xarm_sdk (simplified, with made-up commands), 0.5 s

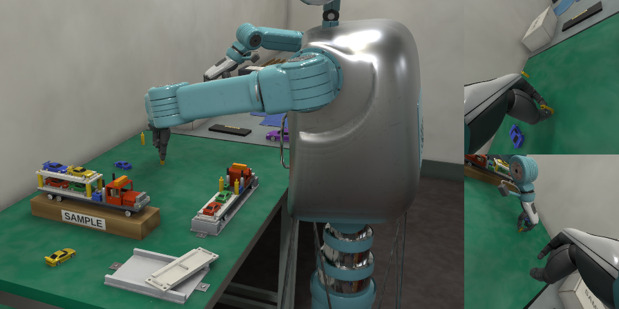R 470 -248 169, 0 0 -100, 86 50 0, 12, tips 15 27 124, 15 66 126, 6 43 74. L 580 -78 32, 0 0 -100, -64 76 0, 0, tips 15 -36 124, 16 -59 125, 6 -44 74. Base. Camera -141 1202 589, 34 -87 -36, -93 -36 1
right.set_servo_cartesian([470.1, -247.5, 168.5, -180.0, -0.2, 120.2])
right.set_gripper_position(109)
right.move_thumb(14.9, 27.4, 124.1)
right.move_index(15.3, 66.2, 125.6)
right.move_middle(5.9, 43.1, 73.7)
left.set_servo_cartesian([580.4, -78.0, 31.6, 179.9, 0.3, -139.9])
left.set_gripper_position(0)
left.move_thumb(15.3, -36.2, 124.3)
left.move_index(15.7, -58.9, 125.2)
left.move_middle(6.2, -43.7, 74.2)
base.move(0.0, 0.0, 0.0)

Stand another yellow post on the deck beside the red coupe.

right.set_gripper_position(105)
right.move_thumb(14.9, 27.5, 124.1)
right.move_index(14.6, 66.3, 125.6)
right.move_middle(5.7, 43.3, 73.8)
left.set_servo_cartesian([567.5, -64.1, 72.3, 180.1, 0.1, -144.2])
left.set_gripper_position(3)
left.move_thumb(16.3, -46.2, 121.3)
left.move_index(17.5, -48.6, 122.2)
left.move_middle(6.2, -43.7, 69.0)
